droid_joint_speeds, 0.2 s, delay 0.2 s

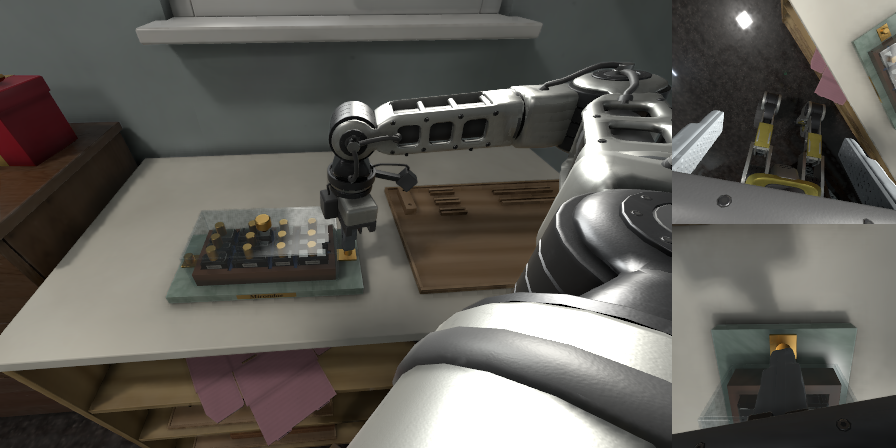R joints 87 82 -95 124 -95 83 163, 336 -338 55, 1 -1 -100, -86 51 -1, 0. L joints 147 26 -110 91 140 -98 59, 359 100 380, 0 0 -100, 0 -100 0, 110. Torso joints 298. Base. Head -46 42. Camera 96 -59 428, 52 -54 -67, -72 -70 0

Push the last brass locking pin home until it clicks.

[-0.05, -0.03, -0.03, -0.04, -0.04, -0.06, -0.01, 1.00, -0.01, -0.02, 0.00, -0.02, 0.00, -0.01, -0.01, 0.00, -0.001, 0.000, 0.000, 0.00, 0.00, 0.00]
